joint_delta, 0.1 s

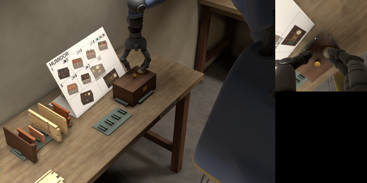R joints 112 30 -115 105 -72 14 -67, 752 -131 140, -1 -1 -100, -63 -78 1, 52, tips 0 -38 177, 15 37 178, -15 37 178. Torso joints 693. Base. Camera -328 948 1175, 55 -56 -62, -71 -70 0

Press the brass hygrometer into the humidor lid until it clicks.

R495497500496503496499499t500501500i500500500m500500500 B500500500
